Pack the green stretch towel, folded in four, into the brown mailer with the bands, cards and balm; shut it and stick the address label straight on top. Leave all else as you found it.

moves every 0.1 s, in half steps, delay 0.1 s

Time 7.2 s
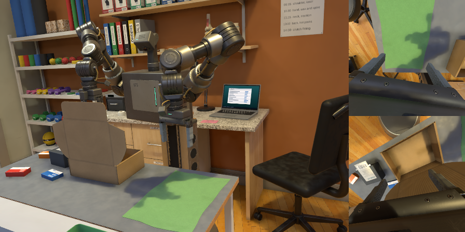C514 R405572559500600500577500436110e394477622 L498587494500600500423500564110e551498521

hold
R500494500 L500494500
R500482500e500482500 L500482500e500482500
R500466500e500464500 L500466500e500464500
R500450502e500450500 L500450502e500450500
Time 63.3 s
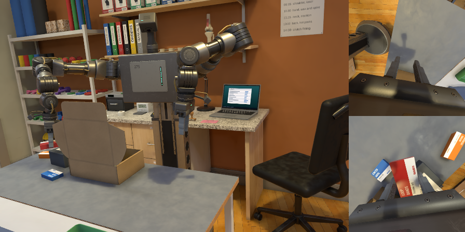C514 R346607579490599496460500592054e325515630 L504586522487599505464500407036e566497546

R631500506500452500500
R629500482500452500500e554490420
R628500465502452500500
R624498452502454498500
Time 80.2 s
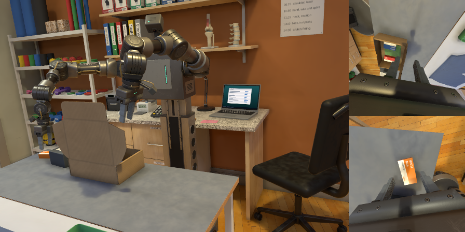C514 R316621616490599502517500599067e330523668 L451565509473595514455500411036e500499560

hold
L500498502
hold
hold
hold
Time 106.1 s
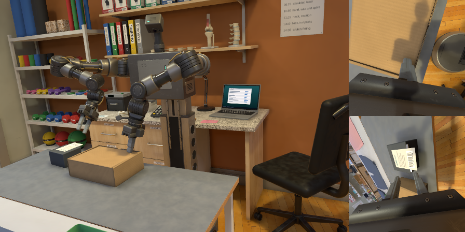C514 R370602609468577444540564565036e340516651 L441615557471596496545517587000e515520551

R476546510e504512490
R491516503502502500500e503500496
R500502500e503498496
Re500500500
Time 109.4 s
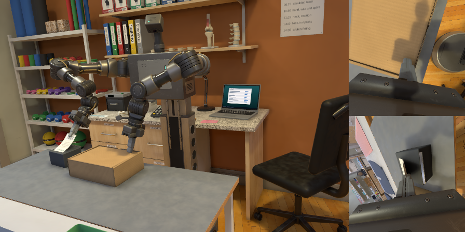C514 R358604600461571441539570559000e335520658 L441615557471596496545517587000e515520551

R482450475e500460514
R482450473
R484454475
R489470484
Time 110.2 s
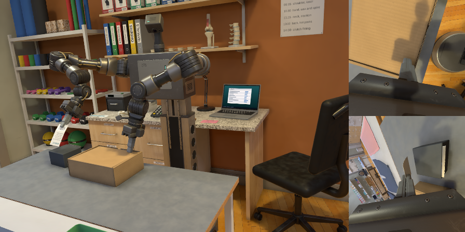C514 R353590593461571442539570559000e334510662 L441615557471596496545517587000e515520551

hold
hold
R500504498
hold
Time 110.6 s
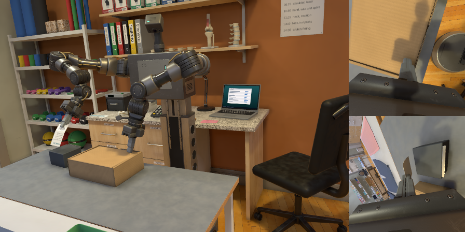C514 R353590593461571442539570559000e335510662 L441615557471596496545517587000e515520551

hold
hold
R540500470500498500500
R581498441
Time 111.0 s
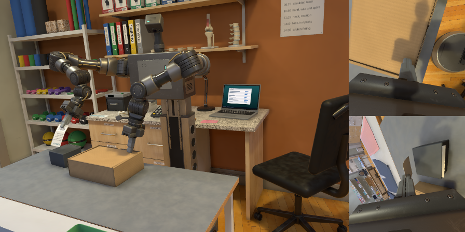C514 R353590593461571442539570559000e335510662 L441615557471596496545517587000e515520551

R609496421500496500500e596474364
R613494420e615454372
R608494425500498500500e619460389
R606496427500498500500e612478406
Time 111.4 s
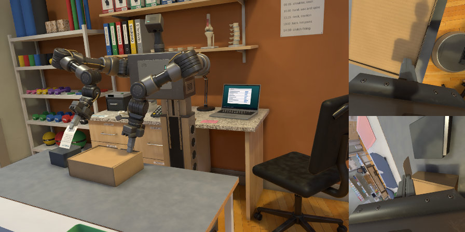C514 R371590580462571441538571560000e351505640 L441615557471596496545517587000e515520551

R609496423500496500500e614484418
R611496422e622478428
R609494423500496500500e616482441
R608498427e606500449
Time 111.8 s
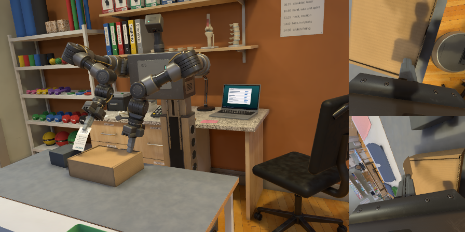C514 R392589566463571440537571560000e374500623 L441615557471596496545517587000e515520551

R595504433500496500500e588516458
R581514443e577526465
R549532464e547532476
R523546486
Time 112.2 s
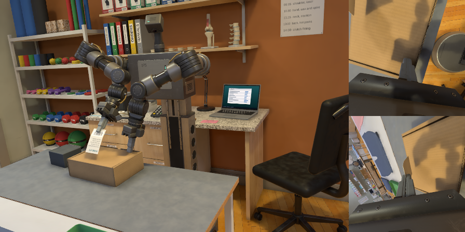C514 R411589553464571439536571561000e393502615 L441615557471596496545517587000e515520551

R504548501
R503540509
R509538516
R514538523
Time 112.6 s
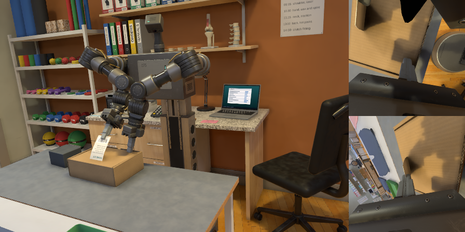C514 R414597552464571439536571561000e396509612 L441615557471596496545517587000e515520551

R516542525
R514542523
R511546520
R507546515500500500514
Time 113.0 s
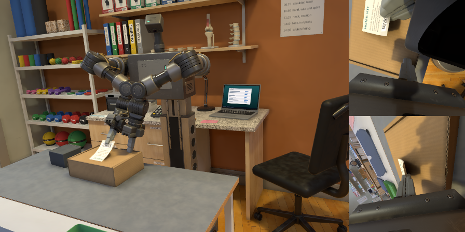C514 R417605557464571439536571561000e398515610 L441615557471596496545517587000e515520551

R505532509
hold
hold
hold
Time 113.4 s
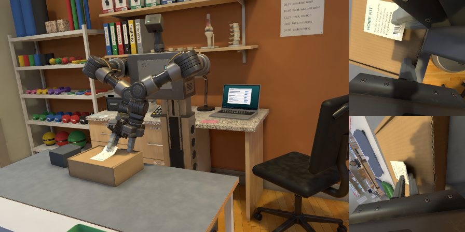C514 R418611559464570439535571561014e400520609 L441615557471596496545517587000e515520551

hold
hold
hold
hold
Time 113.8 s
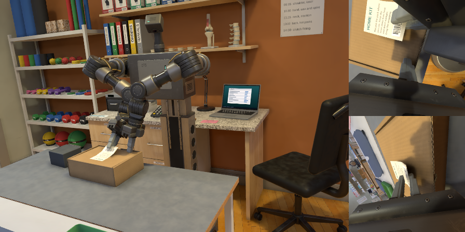C514 R418611559464571439536571561014e400520609 L441615557471596496545517587000e515520551

hold
hold
R506484511502500498500 L502510498
R512472522509500495495
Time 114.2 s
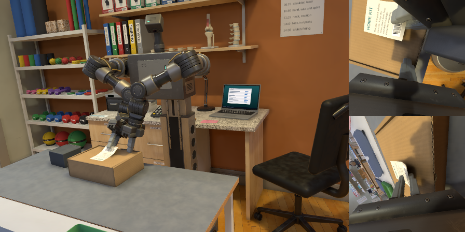C514 R418611559464571439536571561014e400520610 L441615557471596496545517587000e515520551

R512478522525500486500 L500512498
R506494511543500475493
R500508500557500465500 L500514498
R497512493561500462495
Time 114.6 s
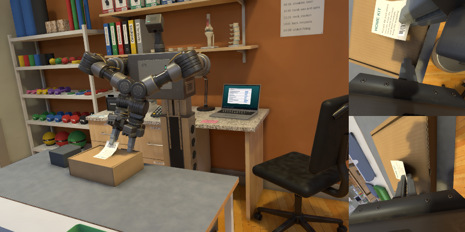C514 R420607563472584454543554573004e394515611 L441616557471595496545518587000e515521551

R497516493559498464500
R499518494554498467500
R499526494548500472500
R499532494539500476500
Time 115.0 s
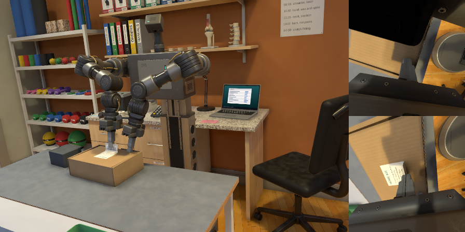C514 R419610562494599490550512586000e388517613 L441616557471596496545518587000e515521551

R499536496523500484500
R500546498
R500546498504500499500
hold
